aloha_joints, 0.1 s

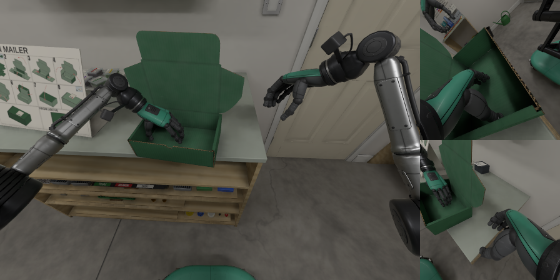R joints 47 36 -11 103 68 -94 16, 521 -191 1019, -17 35 -92, 92 38 -3, 57, tips 15 11 124, 21 83 125, 4 82 125, -13 84 121, -28 86 109. L joints 60 37 -44 75 92 -88 -71, 538 169 876, 2 -1 -100, 11 99 -1, 94, tips 17 3 124, 21 -106 124, 5 -107 125, -13 -107 122, -28 -104 102. Torso joints 240. Base. Head 0 39. Camera 136 -2 1292, 69 1 -73, 1 -100 0
[1.048, 0.644, -0.773, 1.307, 1.600, -1.531, -1.244, 0.98, 0.017, 0.003, 0.124, 0.021, -0.106, 0.124, 0.005, -0.107, 0.125, -0.013, -0.107, 0.122, -0.028, -0.104, 0.102, 0.816, 0.631, -0.198, 1.806, 1.182, -1.636, 0.277, 0.59, 0.015, 0.011, 0.124, 0.021, 0.083, 0.125, 0.004, 0.082, 0.125, -0.013, 0.084, 0.121, -0.028, 0.086, 0.109, 0.240, 0.000, 0.000, 0.000, 0.008, 0.686]

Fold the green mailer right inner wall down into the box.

[1.025, 0.682, -0.801, 1.318, 1.607, -1.514, -1.257, 1.00, 0.017, 0.008, 0.123, 0.021, -0.105, 0.124, 0.001, -0.102, 0.127, -0.013, -0.106, 0.122, -0.028, -0.105, 0.102, 0.829, 0.624, -0.209, 1.792, 1.175, -1.635, 0.276, 0.59, 0.015, 0.011, 0.124, 0.021, 0.083, 0.125, 0.004, 0.082, 0.125, -0.013, 0.084, 0.121, -0.028, 0.086, 0.109, 0.239, 0.009, -0.009, 0.005, 0.008, 0.686]
